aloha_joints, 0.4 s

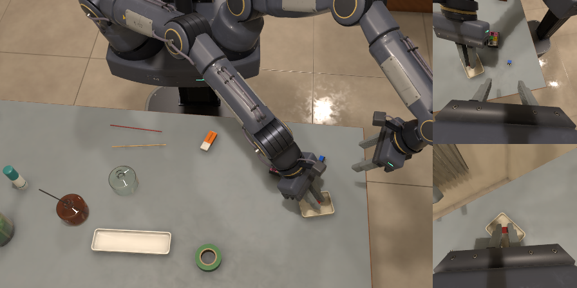R joints -51 93 -33 28 37 41 152, 576 365 33, 31 53 -79, 86 -52 0, 13. L joints 38 48 10 45 -5 100 40, 490 466 108, -17 -46 -87, -93 36 0, 58. Torso joints 439. Camera 1016 174 1054, -50 -5 -86, -4 100 -4
[0.655, 0.832, 0.171, 0.790, -0.096, 1.746, 0.703, 0.53, -0.889, 1.616, -0.568, 0.494, 0.650, 0.718, 2.649, 0.12, 0.439]

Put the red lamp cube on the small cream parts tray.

[0.655, 0.832, 0.171, 0.790, -0.095, 1.746, 0.703, 0.53, -0.889, 1.616, -0.568, 0.494, 0.650, 0.718, 2.649, 0.31, 0.439]
